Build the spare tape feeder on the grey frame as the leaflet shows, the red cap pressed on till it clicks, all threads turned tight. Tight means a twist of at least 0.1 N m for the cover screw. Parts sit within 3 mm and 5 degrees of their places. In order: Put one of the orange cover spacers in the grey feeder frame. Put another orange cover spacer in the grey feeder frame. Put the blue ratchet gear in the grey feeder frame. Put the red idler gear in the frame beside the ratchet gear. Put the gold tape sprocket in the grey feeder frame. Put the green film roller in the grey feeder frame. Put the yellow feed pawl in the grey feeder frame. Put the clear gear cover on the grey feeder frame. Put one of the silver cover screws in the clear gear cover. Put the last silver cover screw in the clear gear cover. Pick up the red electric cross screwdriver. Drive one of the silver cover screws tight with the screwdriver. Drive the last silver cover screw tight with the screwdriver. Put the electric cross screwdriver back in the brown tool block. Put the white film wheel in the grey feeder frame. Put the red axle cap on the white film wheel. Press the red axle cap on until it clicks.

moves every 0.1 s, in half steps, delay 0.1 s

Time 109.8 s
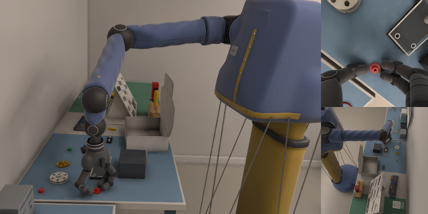C518 R449668483502600503571497570028t500474659i515525660m485525660e457536577

R502500500
Rt500504500i500496500m500495500
Rt500505500i500495500
Ri500495500m500495500
Rt500503501i500495500m500495500
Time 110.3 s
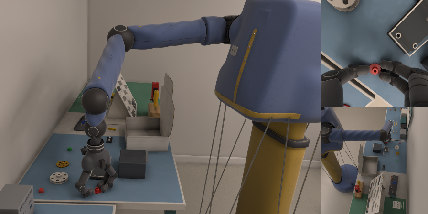C518 R449669483502600502571497570020t500478658i515521660m485521660e457536577

Ri500495500m500495500
Rt500497500i500495500m500500499
Rt500499500i500499500m500498499
Rt500502499i500499499m500497498
Rt500504499m500496499
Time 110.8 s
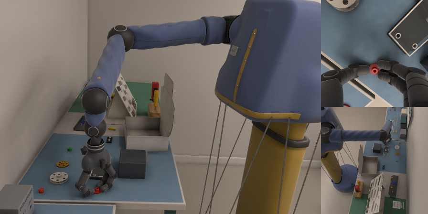C518 R449668483502600502571497570017t500478658i515517660m485519660e457536577

Ri500499499
Ri500498499
hold
hold
R502494500
R502488501
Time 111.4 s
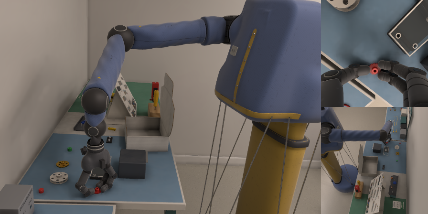C518 R449668483502600502571497570017t500478658i515517660m485519661e457536577

R499480506
R498472515
R489470540
R481472566500502500500
R473476589
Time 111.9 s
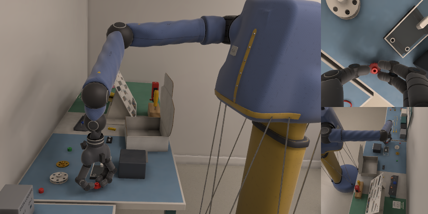C518 R447663489502600502571497570017t500478658i515517660m485518661e454532587

R469480600500502500500
R468484605e482480595
R470486604500502500500e486480592
R470486602
R468488605500502500500
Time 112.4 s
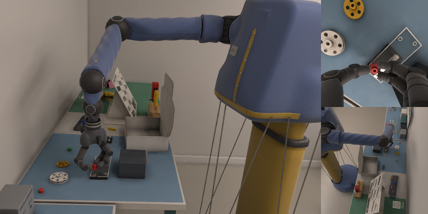C518 R439659516502600501572498569017t500478658i515517660m485518661e449526613

R468490605502502500500
R468490605502504500500
R468490603e505484589
R468490605500502500500
R468490605
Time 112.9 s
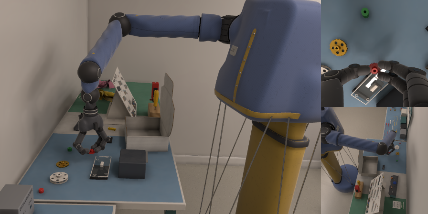C518 R431657541502600501574498567017t500478658i515517660m485518661e449523633

R470492604500502502500
R468492605
R468492605500504500500e518488582
R470492604
R470490604
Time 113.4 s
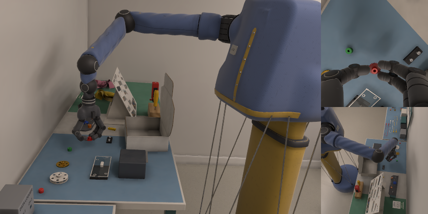C518 R422655569501600501575499566017t500478658i515517660m485518661e454520658

R470490604502502501500
R470492604
R468494605500502500500e526492572
R468494605500502500500e527492569
R468494603500502502500e528496563
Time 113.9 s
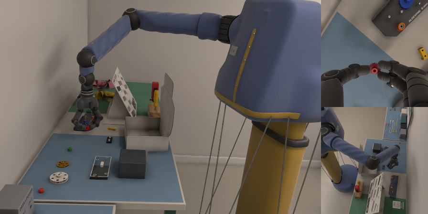C518 R413654600501600500576499565017t500478658i515517660m485518661e462516682

R468498605500504502500e529498561
R471500606
R472504602
R475506582
R481514564500502502500
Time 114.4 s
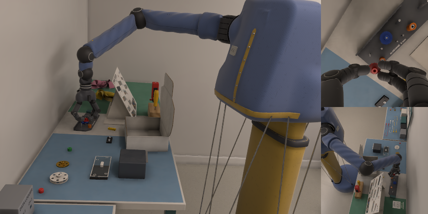C518 R405654625500600500577500563017t500478658i515517660m485518661e469516694

R490520535
R498524515
R502518501502500500500
R502510500
R501502498
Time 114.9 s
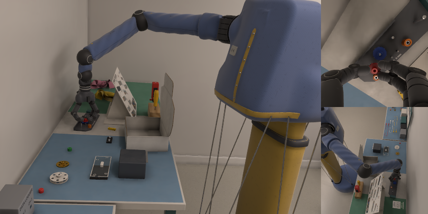C518 R402660634500600500578500563017t500478658i515517660m485518661e471519697

hold
hold
hold
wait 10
R502502500
R502506500
